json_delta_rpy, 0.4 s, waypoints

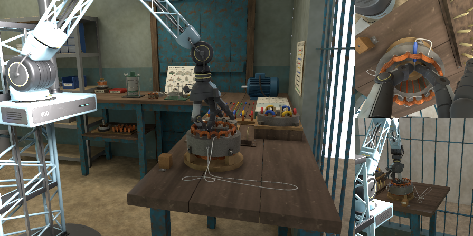R 705 236 125, 3 6 -100, 39 92 7, 1, tips 0 -12 176, 30 125 157, 0 12 178, -30 124 157. Base. Camera 1075 -780 406, -42 88 -22, 90 43 -3

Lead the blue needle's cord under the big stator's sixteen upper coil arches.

{"arm": {"position": {"x": 26.8, "y": -14.8, "z": 3.2}, "rotation": {"roll": -0.1, "pitch": 0.0, "yaw": -0.3}, "grip": 0.00, "thumb": {"thumb_x": 0.0, "thumb_y": 7.0, "thumb_z": -4.0}, "index": {"index_x": 0.0, "index_y": -13.8, "index_z": 11.5}, "middle": {"middle_x": 0.0, "middle_y": -12.0, "middle_z": -6.0}, "ring": {"ring_x": 0.0, "ring_y": -13.5, "ring_z": 11.2}}}
